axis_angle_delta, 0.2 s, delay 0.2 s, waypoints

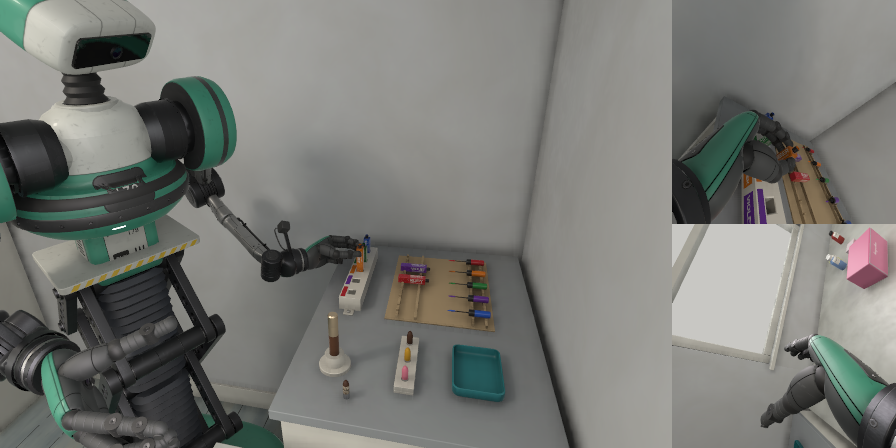R 535 -148 301, 59 79 17, 79 -53 -31, 96, tips 15 -12 123, 21 106 124, 4 106 125, -13 107 122, -28 104 102. L 242 467 86, 83 55 -9, 55 -84 -1, 12, tips 15 -32 124, 24 -59 125, 6 -59 125, -10 -43 56, -22 -41 51. Base. Camera 896 -253 610, -65 64 -42, 72 70 -4

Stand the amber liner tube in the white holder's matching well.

right position: 0.0 0.0 0.0
left position: 0.0 0.0 -1.0; rotation: -0.06 0.27 -0.96 0.5; gripper: 0.0; thumb: 0.1 -1.6 -0.5; index: -0.1 0.8 -0.3; middle: 0.0 0.8 -0.3; ring: 0.0 0.0 0.0; little: 0.1 0.1 0.1
base: 0.0 0.0 -0.1
